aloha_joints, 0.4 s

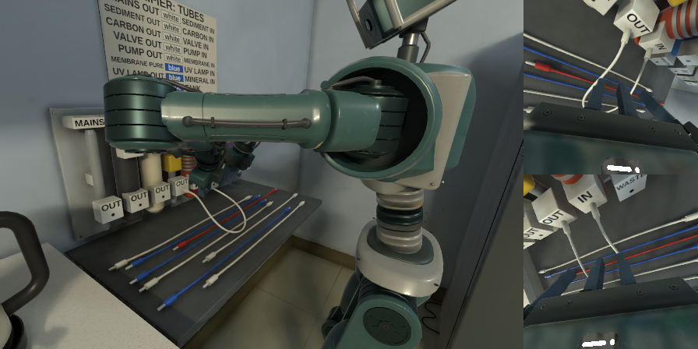R joints 93 16 -106 99 -116 66 -79, 503 11 147, 43 11 -89, -14 -97 -19, 24. L joints 91 46 -106 112 -117 47 -90, 503 112 145, 44 -34 -83, 12 -90 42, 24. Torso joints 483. Base. Camera -8 631 427, 49 -82 -30, -85 -52 4
[1.588, 0.807, -1.855, 1.958, -2.034, 0.827, -1.572, 0.22, 1.628, 0.284, -1.843, 1.723, -2.021, 1.161, -1.373, 0.22, 0.483, 0.000, 0.000, 0.000]

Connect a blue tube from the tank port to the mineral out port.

[1.562, 0.903, -1.855, 2.239, -2.227, 1.070, -1.195, 0.22, 1.629, 0.300, -1.854, 1.962, -2.074, 1.360, -0.979, 0.22, 0.483, 0.000, 0.000, 0.000]
